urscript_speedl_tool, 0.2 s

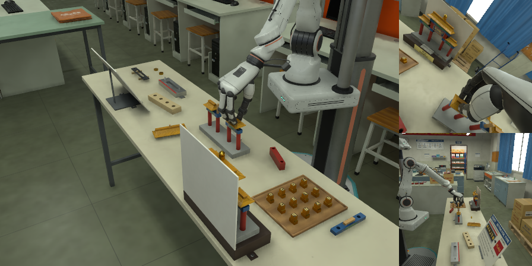R 116 636 1152, -4 100 2, -86 -3 -52, 7, tips 21 50 177, 33 79 178, 8 78 179, -14 61 79, -31 59 73. Base. Camera 781, -1 52 86, 100 2 0

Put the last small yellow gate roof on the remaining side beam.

speedl(in_tool([0.002, -0.011, 0.005, -0.18, 0.11, 0.00]), a=5)
rq_move(255)
set_thumb([0.000, 0.000, 0.000])
set_index([0.000, 0.000, 0.000])
set_middle([0.000, 0.000, 0.000])
set_ring([0.000, 0.000, 0.000])
set_little([0.000, 0.000, 0.000])
set_base([0.000, 0.000, 0.00])
